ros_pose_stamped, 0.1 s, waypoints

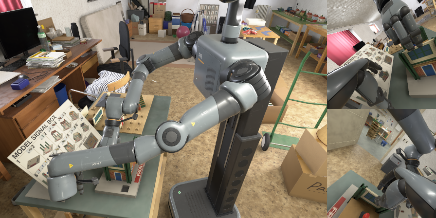R 539 84 187, 1 6 -100, 40 92 6, 19, tips 17 29 124, 25 64 125, 6 64 125, -13 40 66. L 684 126 154, 3 -27 -96, -13 95 -27, 96, tips 17 13 122, 29 -106 123, 6 -107 125, -18 -107 121. Base. Camera 475 682 829, -20 -80 -57, -97 23 1
right_pose: {position: {x: 0.5394, y: 0.0838, z: 0.1867}, orientation: {x: -0.203, y: -0.979, z: -0.030, w: 0.000}}
right_gripper: {position: 0.0189}
right_thumb: {thumb_x: 0.0167, thumb_y: 0.0289, thumb_z: 0.1242}
right_index: {index_x: 0.0250, index_y: 0.0641, index_z: 0.1252}
right_middle: {middle_x: 0.0056, middle_y: 0.0645, middle_z: 0.1248}
right_ring: {ring_x: -0.0131, ring_y: 0.0401, ring_z: 0.0664}
left_pose: {position: {x: 0.6837, y: 0.1264, z: 0.1543}, orientation: {x: -0.065, y: 0.989, z: -0.136, w: 0.008}}
left_gripper: {position: 0.0960}
left_thumb: {thumb_x: 0.0169, thumb_y: 0.0127, thumb_z: 0.1219}
left_index: {index_x: 0.0291, index_y: -0.1060, index_z: 0.1235}
left_middle: {middle_x: 0.0056, middle_y: -0.1069, middle_z: 0.1246}
left_ring: {ring_x: -0.0180, ring_y: -0.1070, ring_z: 0.1210}
base: {forward: 0.0000, left: 0.0000, turn_left: 0.000}

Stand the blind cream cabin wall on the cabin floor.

right_pose: {position: {x: 0.5589, y: 0.0306, z: 0.2423}, orientation: {x: -0.280, y: -0.960, z: -0.023, w: 0.000}}
right_gripper: {position: 0.0203}
right_thumb: {thumb_x: 0.0168, thumb_y: 0.0282, thumb_z: 0.1242}
right_index: {index_x: 0.0249, index_y: 0.0647, index_z: 0.1252}
right_middle: {middle_x: 0.0056, middle_y: 0.0653, middle_z: 0.1248}
right_ring: {ring_x: -0.0134, ring_y: 0.0406, ring_z: 0.0653}
left_pose: {position: {x: 0.6832, y: 0.1263, z: 0.1541}, orientation: {x: -0.068, y: 0.989, z: -0.133, w: 0.008}}
base: {forward: 0.0003, left: -0.0001, turn_left: 0.000}
